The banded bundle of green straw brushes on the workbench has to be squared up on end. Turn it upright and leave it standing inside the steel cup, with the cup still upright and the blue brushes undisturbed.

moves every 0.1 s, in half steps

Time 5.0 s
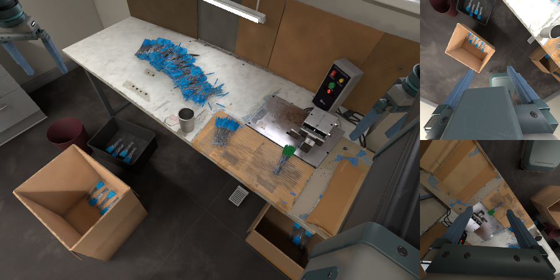C556 R603605331500600500401500490080e586542311 L392604381500600500599500510080e394542356

R498496498 L498496498
hold
R498496502500494500500
R498496506502488498500
R497496512502480496500
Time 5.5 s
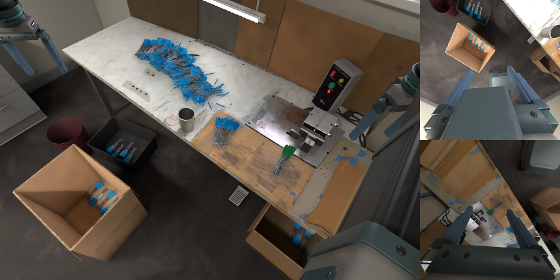C556 R602605332500600500401500485080e586542311 L392604381500600500599500510080e394542356

R497496516502472496500
R496496522502464496500
R496496528504456494500
R494496532505450492500
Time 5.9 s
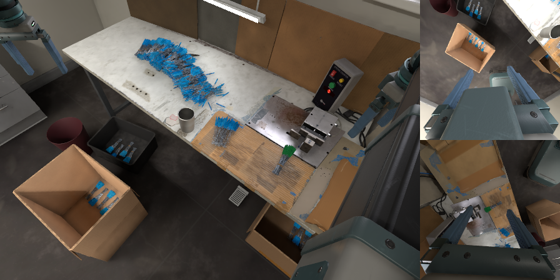C556 R602604337503600503409504460080e584542314 L392604381500600500599500510080e394542356

R491494535503444490500
R491494539503438490500
R491494541503436490500
R489494543503434488500
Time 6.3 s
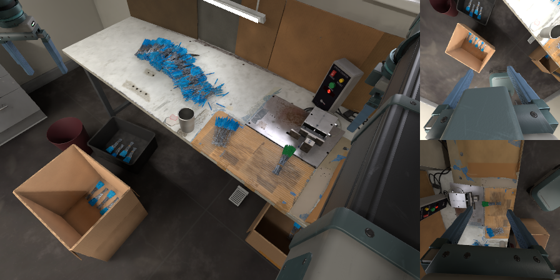C556 R601604346508599507436511424080e581542320 L392604381500600500599500510080e394542356

R487492545501428486500
R486492547501428484500
R484492547499428484500
R484492547499428484500
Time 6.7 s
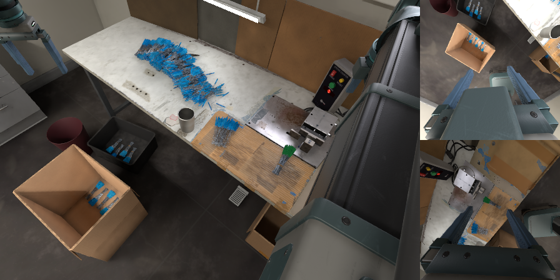C556 R598603357514598513487515402080e576542326 L392604381500600500599500510080e394542356

R484490547499432482500
R483490543499436482500
R481490541497438484500
R483490537497442484500
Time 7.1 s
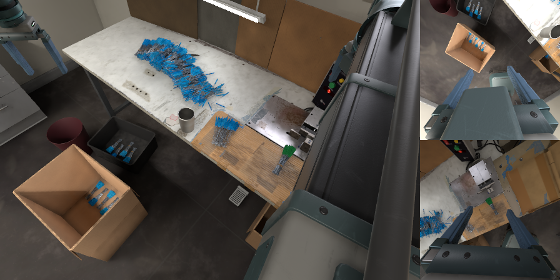C556 R595602367518596519537511408080e571542332 L392604381500600500599500510080e394542356

R485490535497448484500
R486492529497456486500
R488492523499462488500
R491492519499470490500
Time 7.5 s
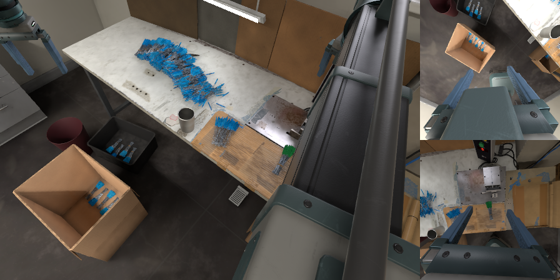C556 R592601375521595524568504427080e567542336 L392605381500600500599500510080e394542356

R491494513499478492500
R493494508500486496500
R496494504500492498500
hold
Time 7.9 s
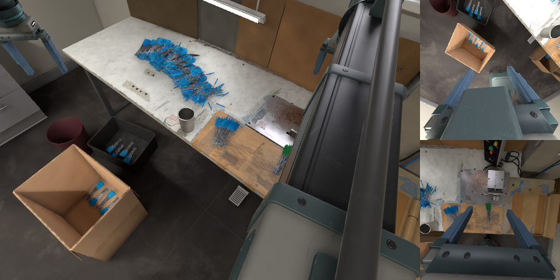C556 R591601377522594526576500436080e566542337 L392604381500600500599500510080e394542356

hold
R500496496
hold
hold
hold
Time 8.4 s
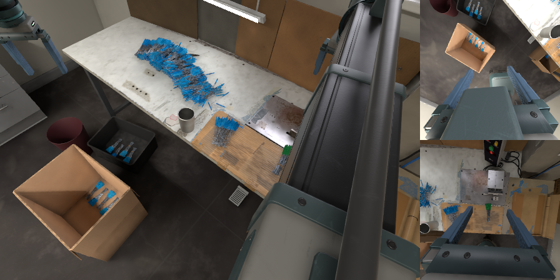C556 R591601377522594526577500436080e566542337 L392604381500600500599500510080e394542356

R498500498 L500500498
R498506498e500510502 L500506498e500510500
R498514498e500518502 L498514498e500518500
R500522498e500526502 L498522498e500526500
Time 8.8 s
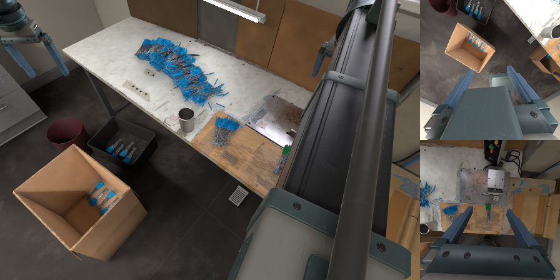C556 R591604377522594526577500436080e566544337 L392607381500600500599500510080e394544356

R500530498e500534502 L498530498e500534500
R500536498e500540502 L500536498e500540500
R498542498e502542504 L500544498e500542500
R498548498e504542506 L500550496e500542500
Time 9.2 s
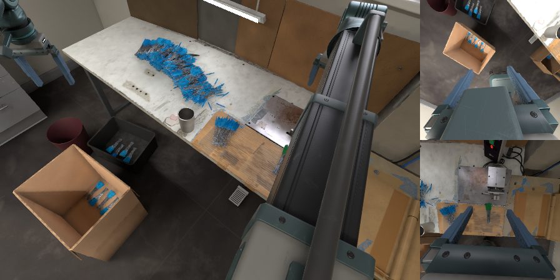C556 R591613377521594525577500436080e566552338 L392616381500600500599500510080e394552356

R498554498e505544508 L498554496e500544500
R500552498e504544506 L498554498e500544502
R500548496e500542502 L498552498e500542502
R498550496e500544502 L498554498e500544502
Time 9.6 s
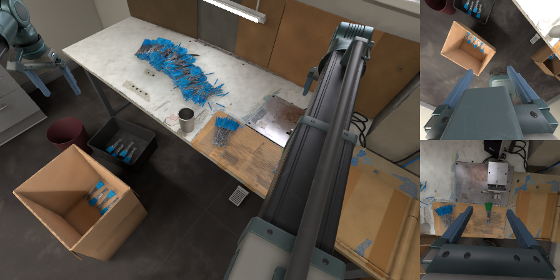C556 R591623377521595525577500436080e566562338 L392626381500600500599500510080e394562355

R498550498e500544502 L498552498e500544502
R498550498e500544502 L500552498e500544502
R498548498e500544502 L500552498e500544502
R498548498e500542502 L500552498e500542502
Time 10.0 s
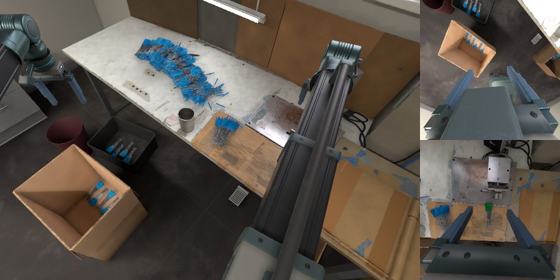C556 R591633377521595525577500436080e566572338 L392636381500600500599500510080e394572356

R500548498e502542504 L498552498e500542502
R500550498e502542504 L498552498e500542500
R500550498e502542504 L498552498e500542500
R498550498e500542502 L500552498e500542500
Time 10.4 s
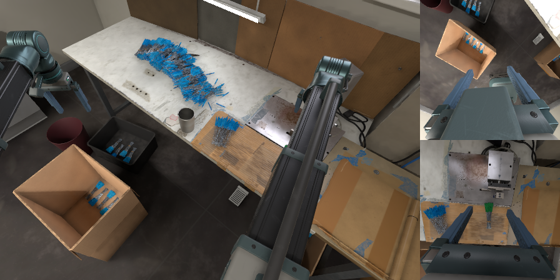C556 R591643377521595525577500436080e566582338 L392646381500600500599500510080e394582356

R498550498e500544502 L500554498e500544500
R498550498e500544502 L500554498e500544500
R498548498e500542502 L498552498e500542500
R500550498e500544502 L498552498e500544500
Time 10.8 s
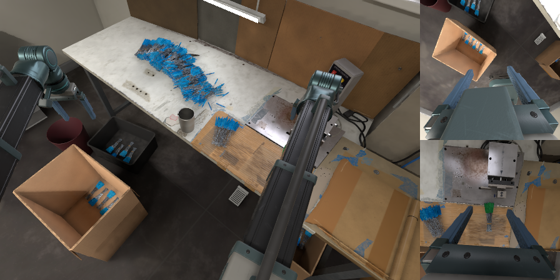C556 R591653377521595525577500436080e566592338 L392656381500600500599500510080e394592356

R500550498e502542504 L498554498e500542500
R500548498e500542502 L500552498e500542500
R498550498e500544502 L500552498e500544500
R498548498e500544502 L498552498e500544500
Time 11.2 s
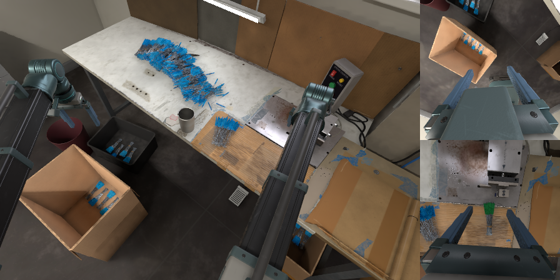C556 R591663377521595525577500436080e566602338 L392666381500600500599500510080e394602356

R498548498e500542502 L498552498e500542500
R500550498e502544502 L498552498e500544502
R500548498e502542502 L500552498e500542502
R500548498e500542502 L500550498e500542502
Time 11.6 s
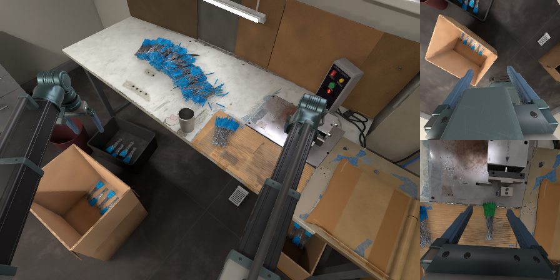C556 R591673377521595525577500436080e566612338 L392676381500600500599500510080e394612355

R498544498e498544500 L500548498e500544502
R498538498e496544498 L498540498e500544502
R498528498e496534498 L498530498e500534502
R500516498e500520500 L500516498e500520502
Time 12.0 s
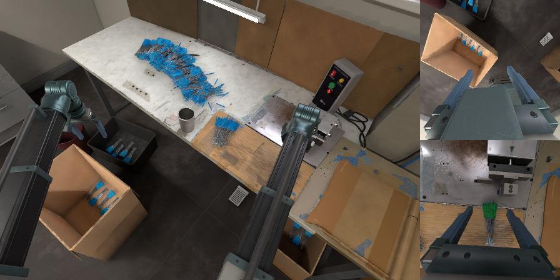C556 R591681377522594526577500436080e566621337 L392685381500600500599500510080e394621355

R500506498e500510502 L500506498e500510502
hold
hold
hold
R500502498e500506502 L498502500e500506502
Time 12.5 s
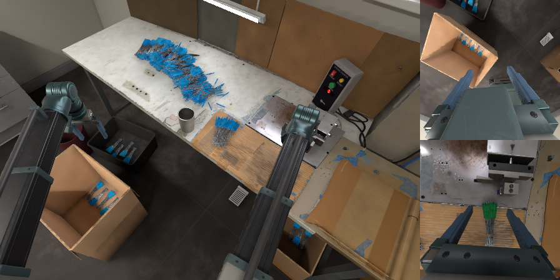C556 R591682377522594526577500436080e566622337 L392685381500600500599500510080e394622355

R500516500e500522502 L498518500e500522502
R500534500e500536502 L500534498e500536500
R498546498e502544504 L500546498e500544500
R498546498e502544502 L500546498e500544500
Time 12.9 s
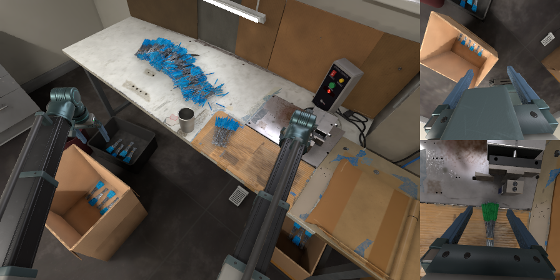C556 R591689377521594525577500436080e566629338 L392692381500600500599500510080e394629356

R500540498e500544500 L498540498e500544500
R500526498e498532500 L498528498e500532500
hold
hold
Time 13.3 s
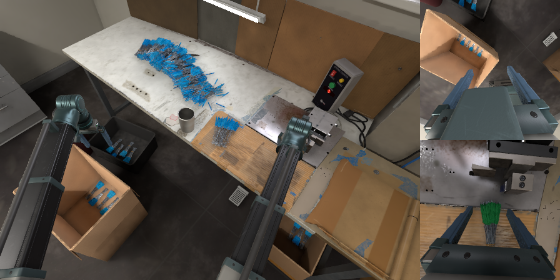C556 R591696377522594526577500436080e566636337 L392699381500600500599500510080e394636355

R498494498500500500460
R498496498500500500460
R500496498500500500460
hold
hold
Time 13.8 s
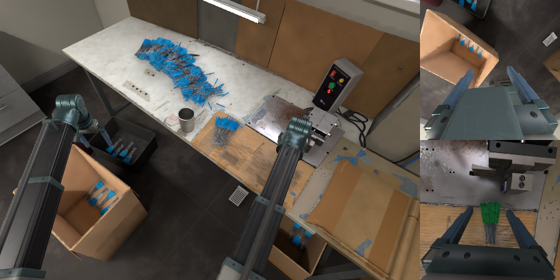C556 R591695377522594526577500436072e566636338 L392699381500600500599500510080e394636355

R498496500500500500460
R498496500500500500460
R498496498500500500490
R500496498500500500490
R500496498500500500490
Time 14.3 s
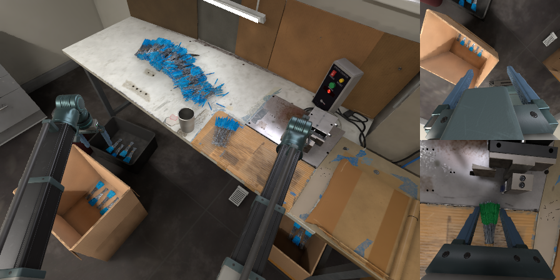C556 R591695377522594526577500436046e566636338 L392699381500600500599500510080e394636355

hold
hold
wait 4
R500488498e498494500 L500490500e500494502
R500474498e498478500 L500474500e500478502
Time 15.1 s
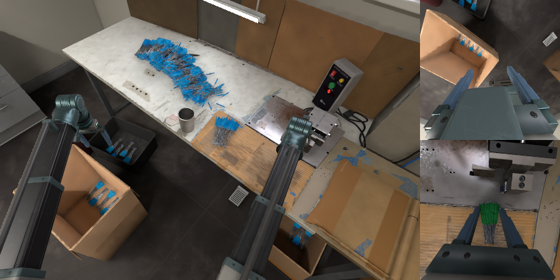C556 R591695377522594526577500436046e566635338 L392698381500600500599500510080e394635356

R498458498e498464500 L500458498e500464500
R498446498e496458498 L500448496e500458500
R498444498e496456496 L500444498e500456500
R500446498e498456500 L498448500e500456502
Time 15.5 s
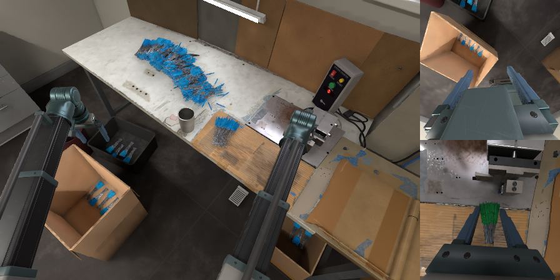C556 R591686377522594526577500436046e566626337 L392689381500600500599500510080e394626355

R500458500e502462504 L498458498e500462502
R500476500e502480504 L498476498e500480500
R498492498
hold
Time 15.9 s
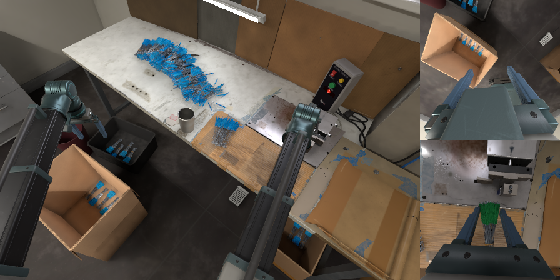C556 R591681377522594526577500436046e566621338 L392684381500600500599500510080e394621356

hold
hold
R468484526514496495500
R436472553529490490500
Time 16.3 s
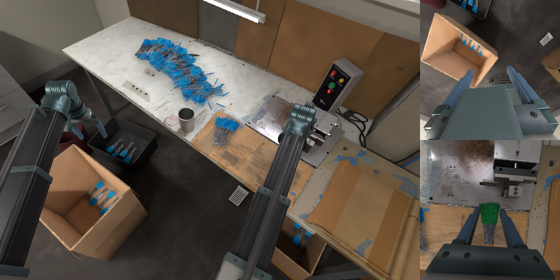C556 R586679381523592533578502437046e563621337 L392684381500600500599500510080e394621356

R423464558533488488500
R426460557533488488500
R424454554533488488500
R424450552533486488500
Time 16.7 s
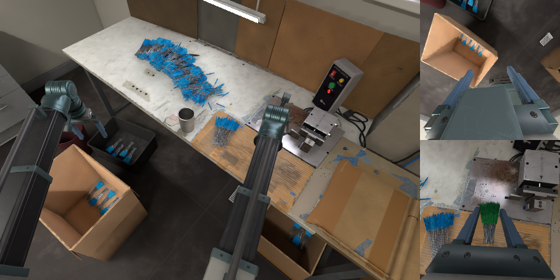C556 R570671394528579555584508446046e546621335 L392684381500600500599500510080e394621356

R426448549533486490500
R424444544533486490500
R423440540533488490500
R423436536533486490500
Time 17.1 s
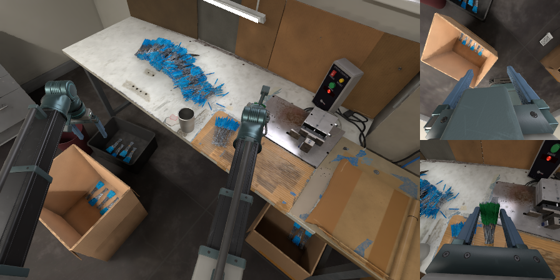C556 R554660405527560575589513457046e532621333 L392684381500600500599500510080e394621356

R425436532533486490500
R422432530533486490500
R420430526533486490500
R420428520533484490500
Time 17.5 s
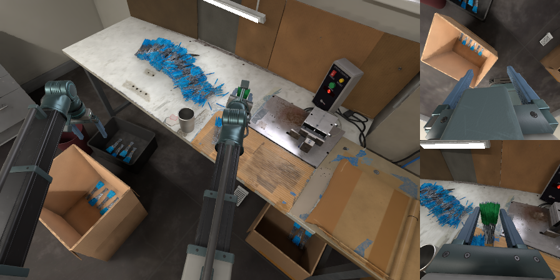C556 R537646412522538590594514471046e520621330 L392684381500600500599500510080e394621356

R419428516533484490500
R417426512533484490500
R417426506533484490500
R418426502533484492500
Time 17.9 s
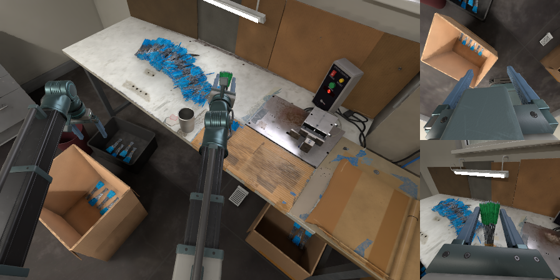C556 R518631415513514598598512486046e510621328 L392684381500600500599500510080e394621356

R414426496533484492500
R414428492531484492500
R413428487531482492500
R411428483533482492500
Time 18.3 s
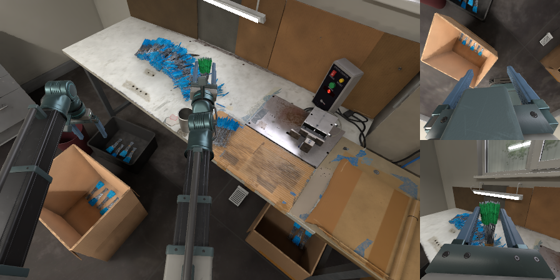C556 R499616414500491600600507501046e500621326 L392684381500600500599500510080e394621356

R411428477533482492500
R416434474531482492500
R440452477523486494500
R463470485514492497500
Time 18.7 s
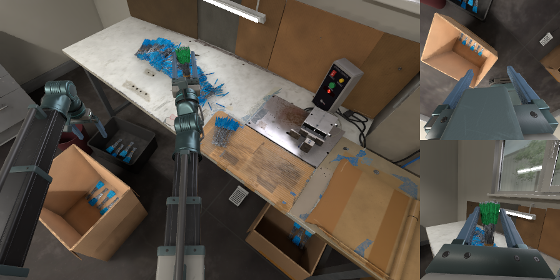C556 R484605409488473596599501512046e493621324 L392684381500600500599500510080e394621356

R484484493
R496492496
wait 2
R500496498
hold
R500498498 L500500498
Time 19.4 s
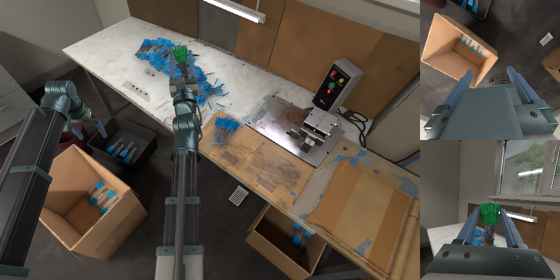C556 R483604409488471595599501513046e492621324 L392684381500600500599500510080e394621356

R500504498 L500506498
R500514498e502518502 L500514498e500518500
R500522498e502528502 L500524498e500528500
R500532498e502536502 L500532498e500536500
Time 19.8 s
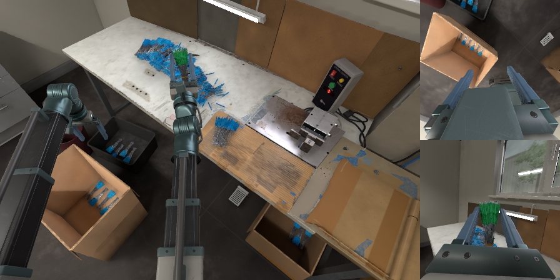C556 R483608409488471595599501513046e492625324 L392688381500600500599500510080e394625355

R500540498e502540500 L500540498e500540502
R500548498e502544500 L500548498e500544502
R500552498e502544500 L500554500e500544502
R500550498e502544500 L500554500e500544502
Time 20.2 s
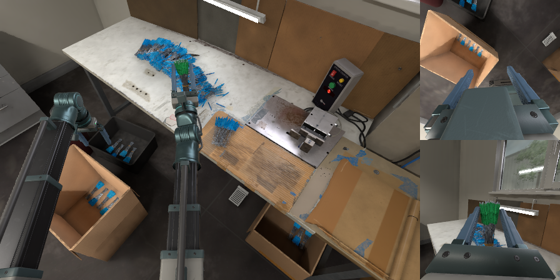C556 R483618409488473595599501513046e492635324 L392698381500600500599500510080e394635356

R500544498e502542500 L500550498e500542500
R500544498e500544500 L500554498e500544500
R500544498e500544500 L500552498e500544500
R500544498e500544500 L500552498e500544500
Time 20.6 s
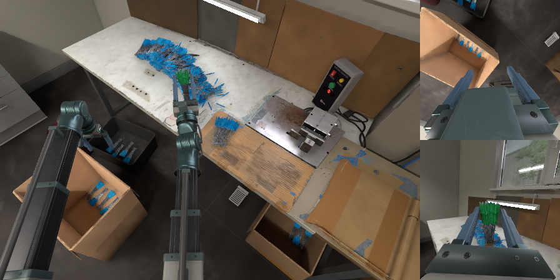C556 R483628409488473595599501513046e492645323 L392708381500600500599500510080e394645356

R500542498e502542502 L500550498e500542500
R500544498e502544502 L500552498e500544502
R500546498e500544500 L500554500e500544502
R500546498e500544500 L500554500e500544502
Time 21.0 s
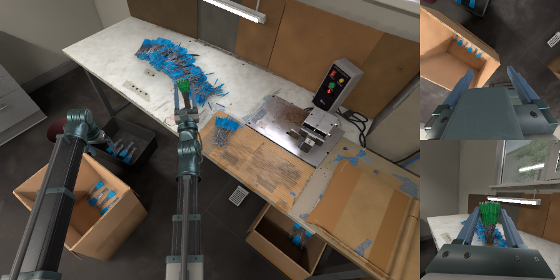C556 R483638409488473595599501513046e492655323 L392718381500600500599500510080e394655356

R500544498e500542500 L500552498e500542500
R500542498e500544502 L500552498e500544500
R500544498e500544500 L500552498e500544500
R500544498e500542500 L500552498e500542500
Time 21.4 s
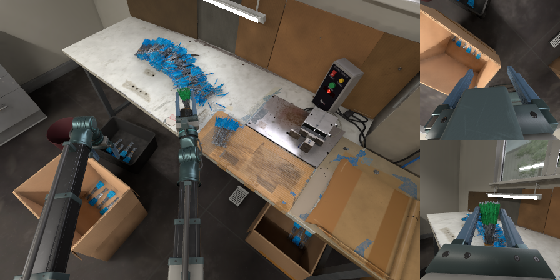C556 R483648409488473595599501513046e492665324 L392728381500600500599500510080e394665356

R500544498e500544500 L500552498e500544500
R500544498e500544500 L500554500e500544502
R500544498e500544502 L500552500e500544502
R500544498e500544500 L500552498e500544500
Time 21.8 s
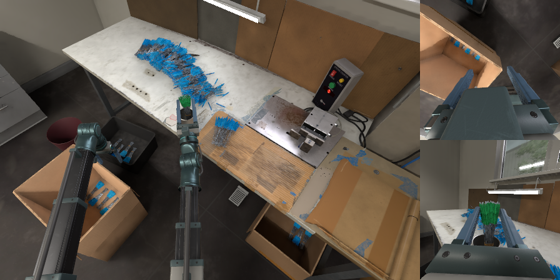C556 R483658409488473595599501513046e492675323 L392738381500600500599500510080e394675356

R500540498e500544502 L500548498e500544500
R500534498e500544504 L500542500e500544500
R500524498e500534504 L500532500e500534502
R498512498e500520502 L500516498e500520500
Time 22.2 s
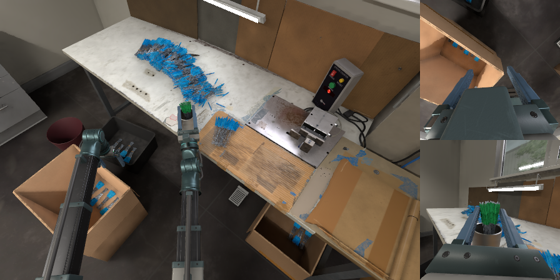C556 R483666409488471595599501513046e492684324 L392747381500600500599500510080e394684356

R498502498
hold
R500502500
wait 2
R500502500498500500516
hold
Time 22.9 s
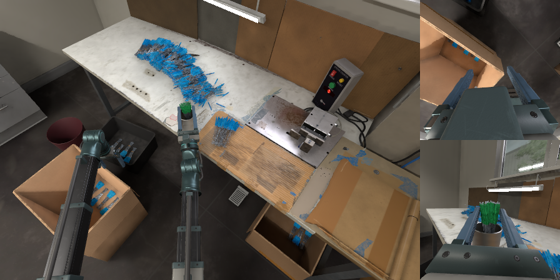C556 R483666409488471595599500513046e492685324 L392747381500600500599500510080e394685356

hold
hold
hold
hold
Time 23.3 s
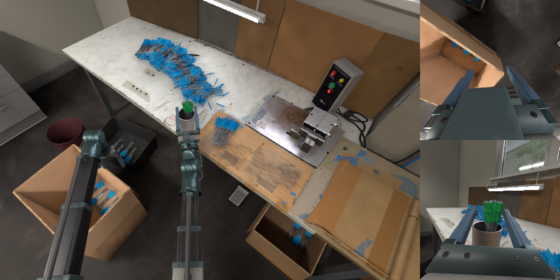C556 R483667409488471595599500513062e492685324 L392748381500600500599500510080e394685356

R501496486500500500518
R505496464
R509496438
R514496417
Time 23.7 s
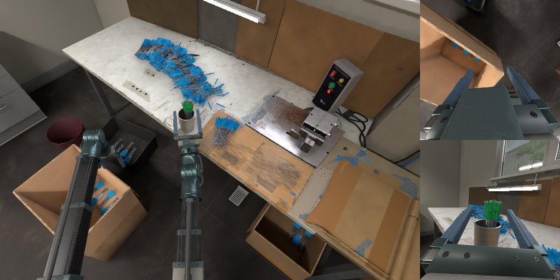C556 R483667402488471595599500513080e493685317 L392748381500600500599500510080e394685356

R515496401
R516496397
R515496407
R512496425
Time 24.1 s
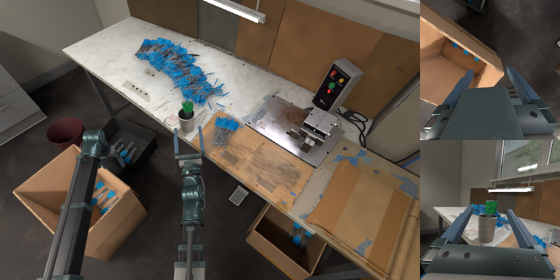C556 R486667381488471595599500513080e495685295 L392748381500600500599500510080e394685356

R508496450
R504496478
hold
hold
